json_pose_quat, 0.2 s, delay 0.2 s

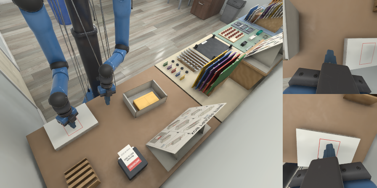R 468 -253 95, 13 -3 -99, 56 -82 10, 0. L 405 -26 108, 26 -16 -95, 5 -98 17, 0. Base. Camera 927 -108 914, -50 31 -81, 44 90 7
{"right": {"position": [0.468, -0.253, 0.095], "rotation": [0.034, 0.953, 0.294, 0.059], "gripper": 0.000}, "left": {"position": [0.405, -0.026, 0.108], "rotation": [0.084, 0.988, 0.034, 0.126], "gripper": 0.000}, "base": [0.000, 0.000, 0.000]}

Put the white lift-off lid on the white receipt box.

{"right": {"position": [0.458, -0.374, 0.077], "rotation": [0.000, 0.982, 0.163, 0.092]}, "left": {"position": [0.381, -0.112, 0.074], "rotation": [0.105, 0.982, 0.102, 0.117]}}
